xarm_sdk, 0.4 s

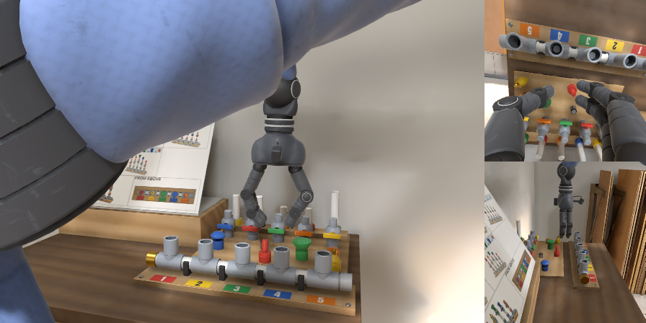R 655 -138 945, -2 3 -100, -33 94 4, 38, tips 0 -31 176, 15 29 178, -15 30 178. Camera -35 -471 1168, 85 51 -14, 51 -86 -1
arm.set_servo_cartesian([654.9, -137.7, 945.2, 177.9, -0.6, -160.6])
arm.set_gripper_position(214)
arm.move_thumb(0.0, -31.2, 176.4)
arm.move_index(15.2, 29.4, 178.0)
arm.move_middle(-15.2, 29.9, 178.1)

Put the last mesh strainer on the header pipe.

arm.set_servo_cartesian([724.6, -84.2, 925.4, 178.2, 0.4, -159.3])
arm.set_gripper_position(216)
arm.move_thumb(0.0, -31.7, 176.3)
arm.move_index(15.2, 29.9, 178.1)
arm.move_middle(-15.2, 30.1, 178.0)
